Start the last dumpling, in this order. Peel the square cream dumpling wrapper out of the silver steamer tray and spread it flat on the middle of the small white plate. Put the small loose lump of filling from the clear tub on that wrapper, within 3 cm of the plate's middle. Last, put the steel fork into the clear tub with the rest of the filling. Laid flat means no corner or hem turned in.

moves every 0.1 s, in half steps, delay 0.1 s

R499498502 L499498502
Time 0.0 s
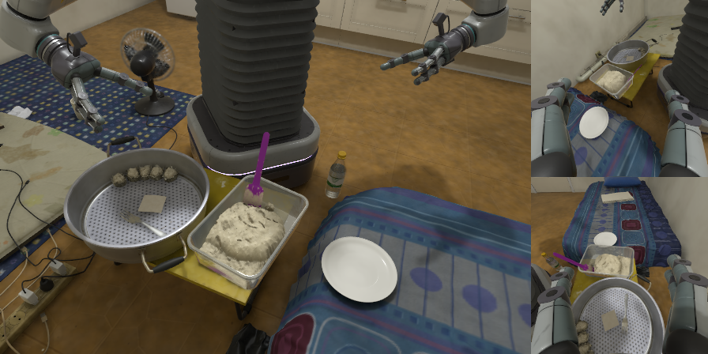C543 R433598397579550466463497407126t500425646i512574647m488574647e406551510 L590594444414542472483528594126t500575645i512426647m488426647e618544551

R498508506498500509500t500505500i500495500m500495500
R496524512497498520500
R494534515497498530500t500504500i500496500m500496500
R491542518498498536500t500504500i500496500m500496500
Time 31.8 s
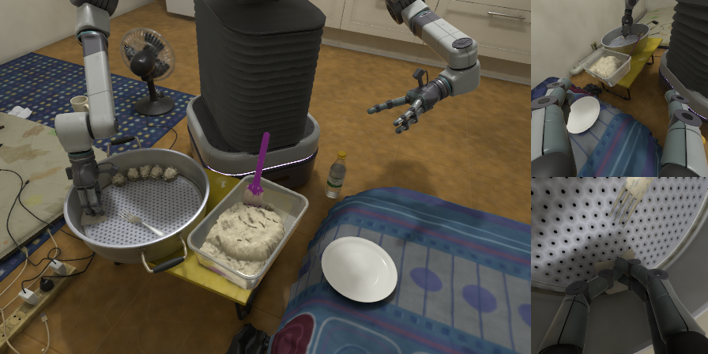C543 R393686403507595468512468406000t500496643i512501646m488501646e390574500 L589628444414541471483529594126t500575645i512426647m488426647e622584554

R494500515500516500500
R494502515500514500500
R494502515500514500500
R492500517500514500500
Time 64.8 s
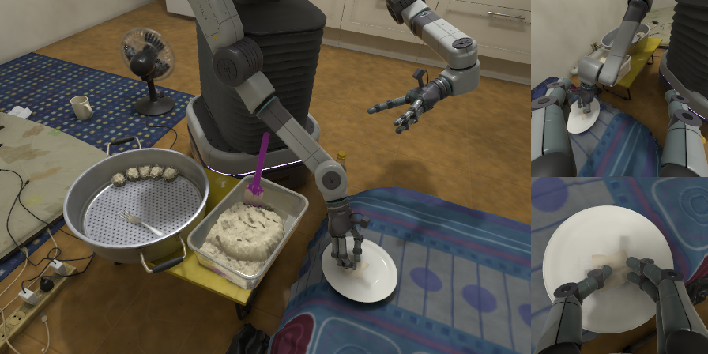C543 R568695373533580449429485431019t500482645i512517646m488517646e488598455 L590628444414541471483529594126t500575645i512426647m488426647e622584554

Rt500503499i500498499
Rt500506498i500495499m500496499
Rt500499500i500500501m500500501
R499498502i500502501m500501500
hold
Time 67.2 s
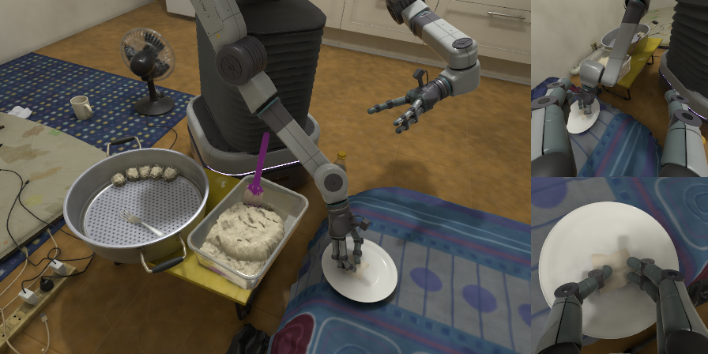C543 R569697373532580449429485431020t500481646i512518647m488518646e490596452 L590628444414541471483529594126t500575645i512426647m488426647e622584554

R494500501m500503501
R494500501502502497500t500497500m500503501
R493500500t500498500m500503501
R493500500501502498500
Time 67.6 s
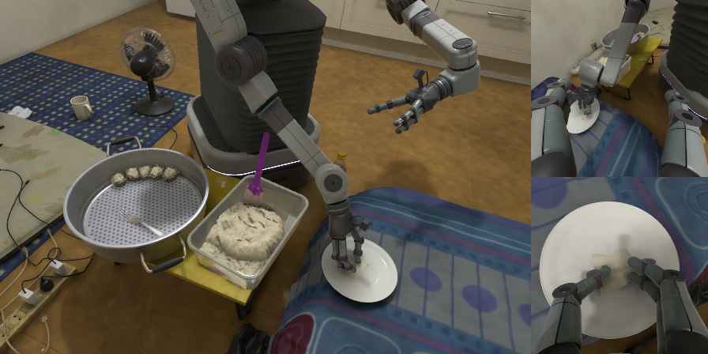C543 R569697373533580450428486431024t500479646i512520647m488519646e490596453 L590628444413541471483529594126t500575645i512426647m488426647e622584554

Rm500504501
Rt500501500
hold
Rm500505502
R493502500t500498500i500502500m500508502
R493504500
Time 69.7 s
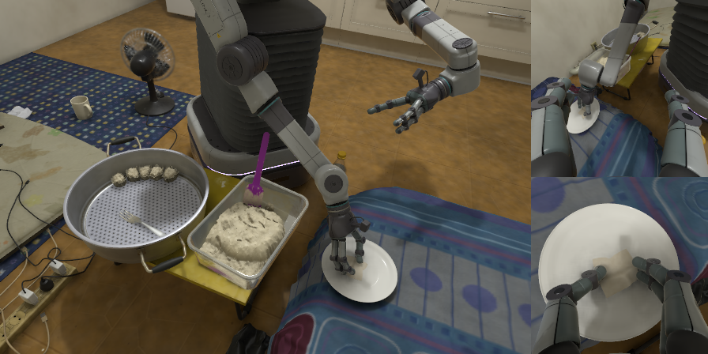C543 R569697373533580450427488433041t500473645i512526647m488535648e491595452 L590628444414541471483529594126t500575645i512426647m488426647e622584554

Rt500503500i500495499m500492498
Rt500509498i500492498m500487497
R491506506t500513496i500490497m500483496
Rt500510497i500493498
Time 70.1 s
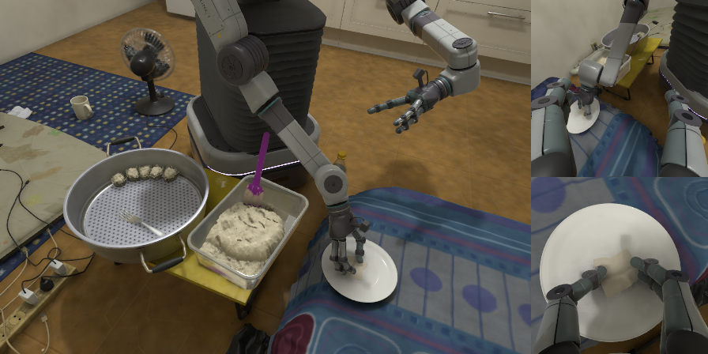C543 R569697373533580450427488433031t500478644i512520646m488531646e491595452 L590628444414541471483529594126t500575645i512426647m488426647e622584554

Rt500493502i500507501m500495500
R499492502i500510502m500498501
R495488504m500498502
R495488504
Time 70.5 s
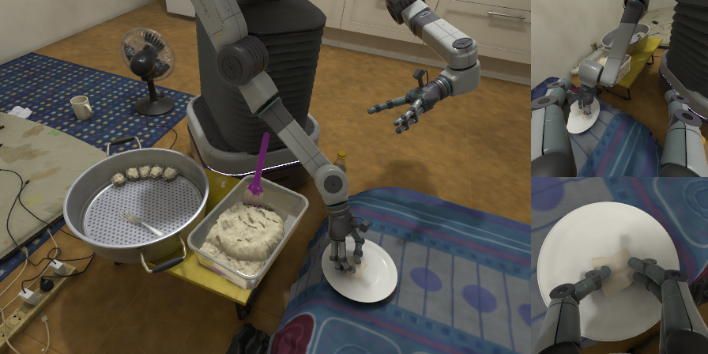C543 R569697373533580450427488433032t500475645i512523646m488526646e490596453 L590628444414541471483529594126t500575645i512426647m488426647e622584554

Rm500500501
Rm500501500
hold
hold
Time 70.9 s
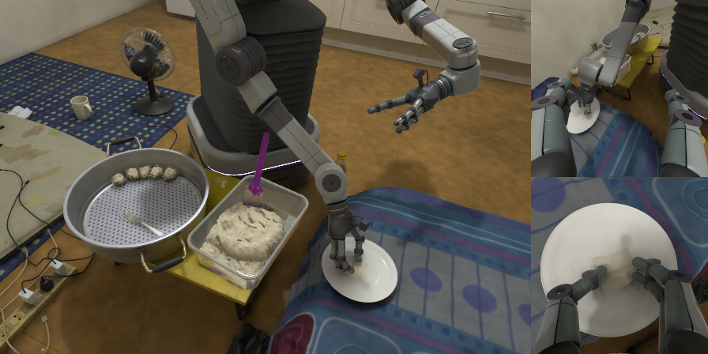C543 R569696373533580450427488433035t500474645i512525646m488526647e489596454 L590628444414541471483529594126t500575645i512426647m488426647e622584554

hold
R487488500502490497500t500504500i500496500m500494499
R476478499505480496500
R468478499506476495500t500505500i500496500m500495500
R468478499506472495500t500504500i500496500m500496500
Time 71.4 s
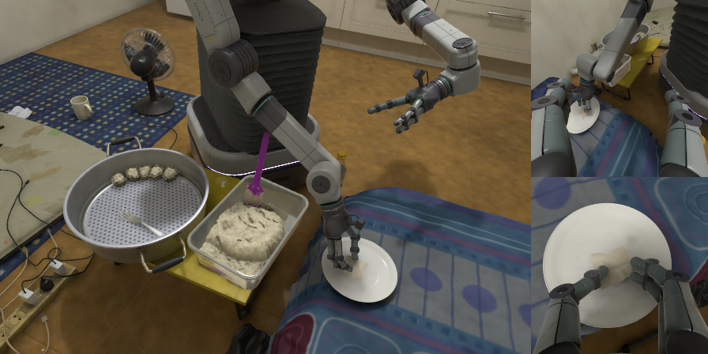C543 R565693373541581457435492424027t500478645i512522646m488520646e481601457 L590628444414541471483529594126t500575645i512426647m488426647e622584554

R468482499508472496500t500504500i500496500m500496500
R470482500509472494500t500504500i500496500m500495500
R474484498506474495500t500504500i500496500m500496500
R478488499505480496500t500504500i500496500m500496500
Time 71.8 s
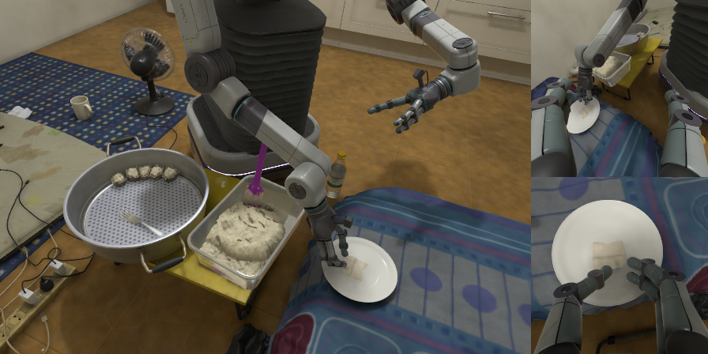C543 R559690373550581469450498413018t500482645i512518646m488516646e470603454 L590628444414541471483529594126t500575645i512426647m488426647e622584554

R487490498t500504500i500496500m500495500
R494494501501496498500t500504500i500496500
R499498502t500504500i500496500m500495500
Rt500504500i500496500m500495500
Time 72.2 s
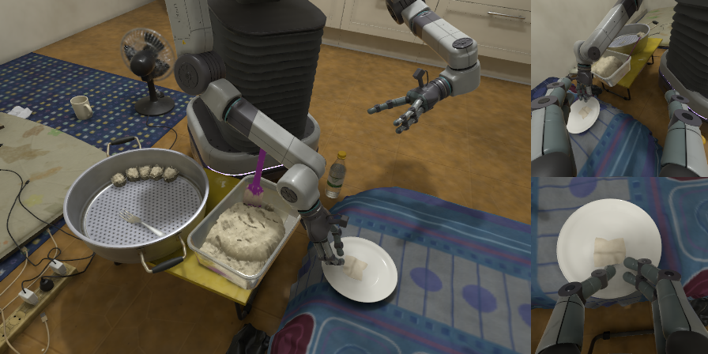C543 R557689373553581474457500410008t500487645i512513646m488511646e464603451 L590628444413541471483529594126t500575645i512426647m488426647e622584554

Rt500504500i500496500m500495500
Rt500504500i500495500m500495500
Rt500504500i500495500 L499502494501496498500
Rt500504500i500495500 L500512480505488496500
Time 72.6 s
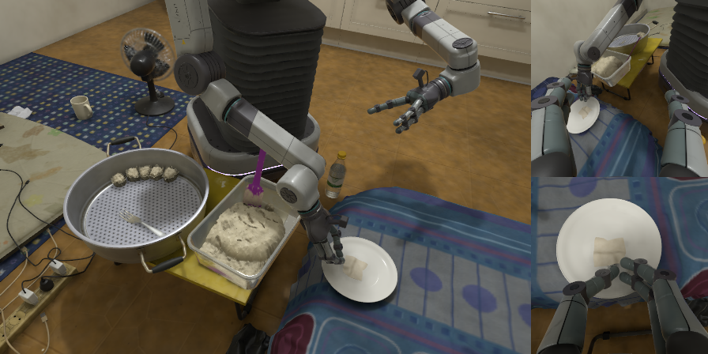C543 R557689373553581474457500410000t500492645i512508647m488506647e464603451 L590628444414541471482529594126t500575645i512426647m488426647e622584554

Rt500502499i500499499m500498499 L500524463508478496500
Rt500505498i500496498m500495498 L501534451511472496500
Rt500509496i500494497m500492497 L502538447513468492500
Rt500510495i500493497m500492496 L503540442513466492500
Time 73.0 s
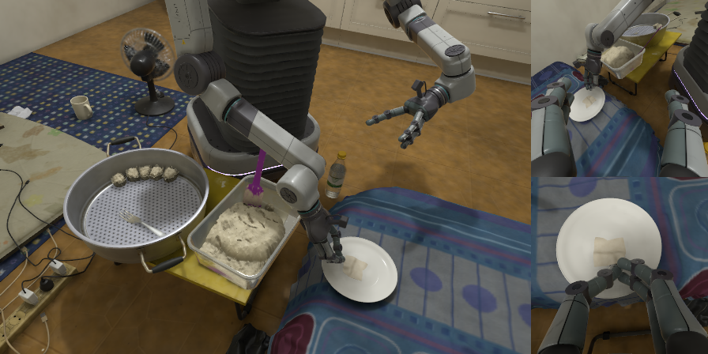C543 R557689373553581474457500410000t500495644i512504645m488503646e464603451 L590636433423548458464522591126t500575645i512426647m488426647e619588551

Rt500503499i500498500m500497499 L502538444512466491500
Rt500501500i500500501m500499500 L500538443512466491500
L502536444513466492500
Ri500499499m500498499 L503540442513466492500
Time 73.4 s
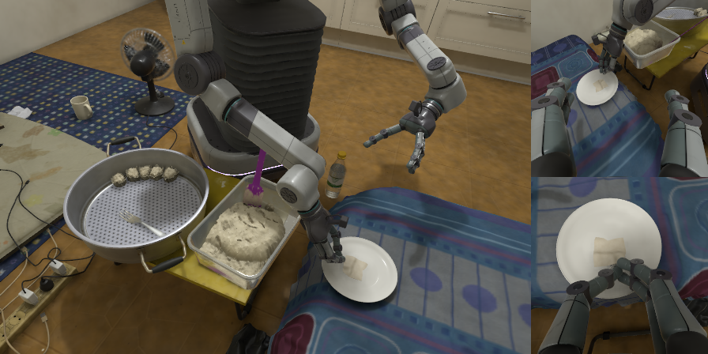C543 R557689373553581474457500410000t500495645i512505646m488504647e464603451 L591646420438556446443515581126t500575645i512426647m488426647e614593545

Ri500499499m500498499 L501540441513466492500
L500538443513466492500
Ri500499500 L501540441514464491500
L503540442513466490500
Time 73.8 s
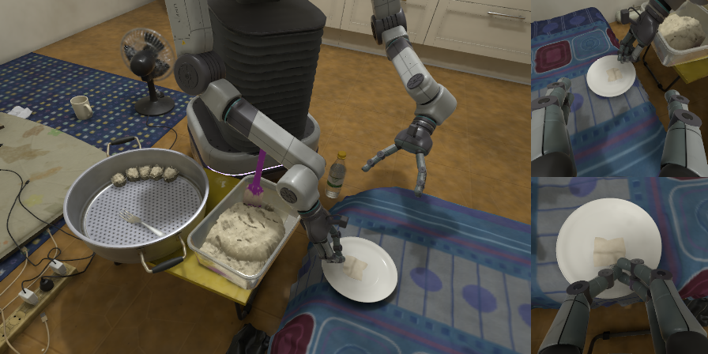C543 R557689373553581474457500410000t500495645i512505646m488504646e464603451 L592655406456565438425511565126t500575645i512426647m488426647e605600537

L500538443512466491500
L499538442513466492500
L501538441513466492500
L503540440513464492500
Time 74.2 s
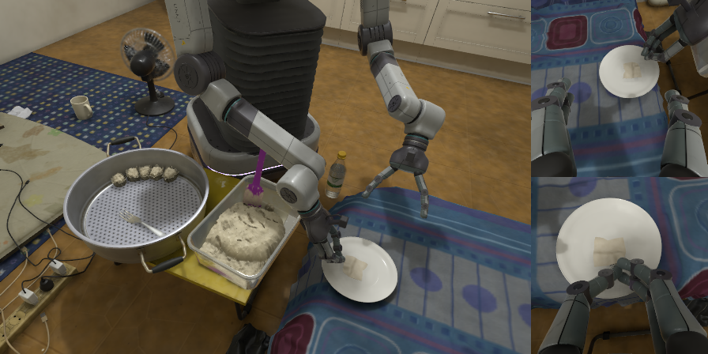C543 R557689373553581474457500410000t500495645i512505646m488504646e464603451 L593665393475573436412510546126t500575645i512426647m488426647e592605524

L501542441514464491500
L501540446514466491500
R504500501 L499546447512470491500
R516506499 L499552454508478493500
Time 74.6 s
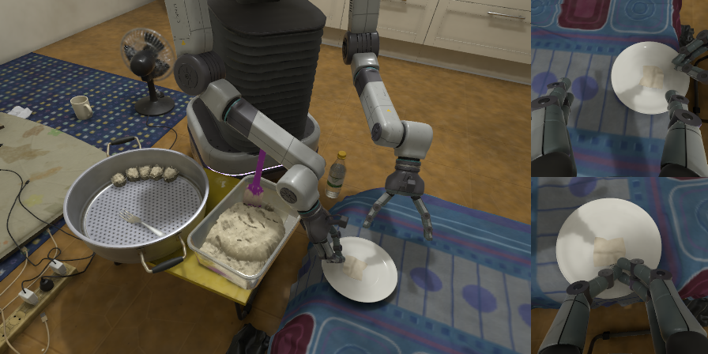C543 R557690373553581475457500410000t500495645i512505646m488504646e465603450 L594675380495580440404512524126t500575645i512426647m488426647e578606506

R522508497 L497554463505486496500
R525508496 L497554470
R521508496 L497550480
R518506499 L497542488
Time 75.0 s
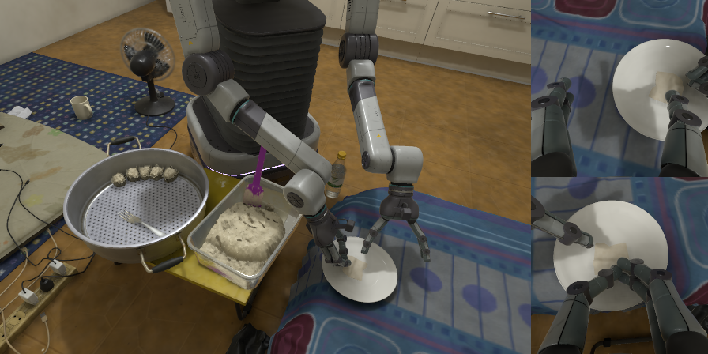C543 R562692372553581475457500410000t500495645i512505646m488504646e470602449 L594686373499581442403513519126t500575645i512426647m488426647e575603495

R514504498 L497530490
R511500498 L499522492
R506498499 L499512494
hold
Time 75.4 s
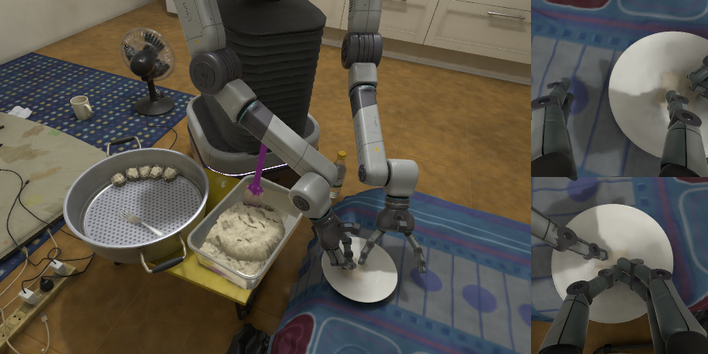C543 R565694371553581475457500410000t500495645i512505646m488504646e475600446 L593694371500581442403513518126t500575645i512426647m488426647e575599486

hold
hold
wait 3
L499494504
L499492504
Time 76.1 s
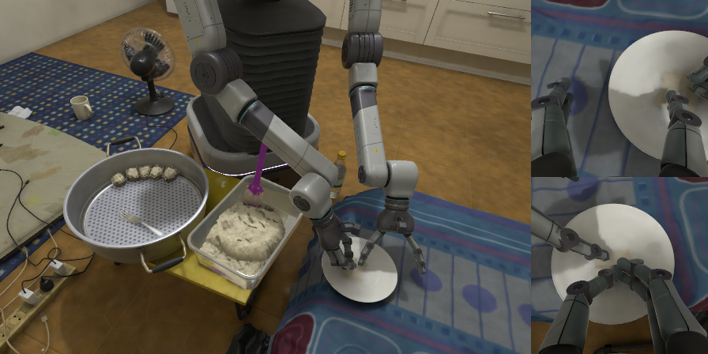C543 R565694371553581475457500410000t500495645i512505646m488504646e475600446 L593694371500581442403513518126t500575645i512426647m488426647e575599487

hold
hold
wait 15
R500500500 L500500500
R498504499 L500504500
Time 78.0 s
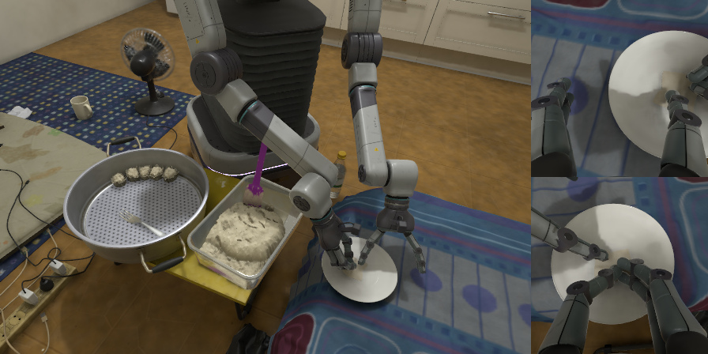C543 R565694371553581475457500410000t500495645i512505646m488504646e476600446 L593694371500581442403513518126t500575645i512426647m488426647e575599487

R498506499 L500506500
R498504499 L500504503
R500500500 L499500502
hold
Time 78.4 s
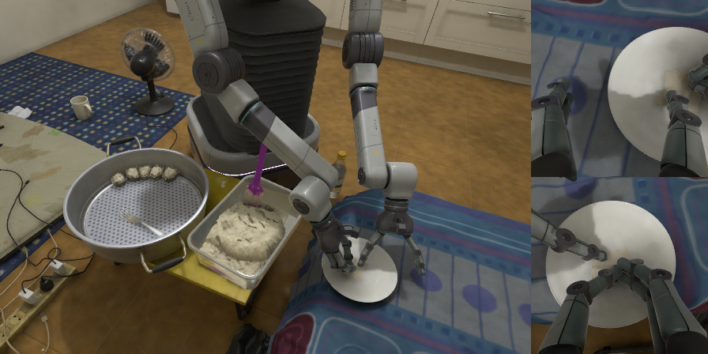C543 R565696370553581475457500410000t500495645i512505646m488504646e477599445 L593695371500581442403513518126t500575645i512426647m488426647e575599485

hold
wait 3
L500498503
hold
L499500502
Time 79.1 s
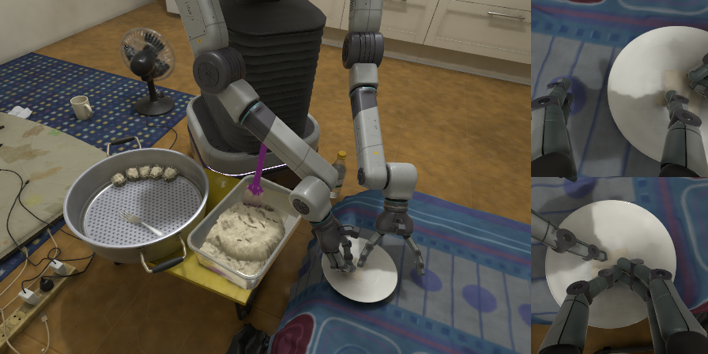C543 R565696371553581475457500410000t500495645i512505646m488504646e477599445 L593696371500581442403513518126t500575645i512426647m488426647e575598485

hold
L499498502
Rm500497499
Rt500506497i500495498m500494498
Rt500510495i500493496m500491496
hold
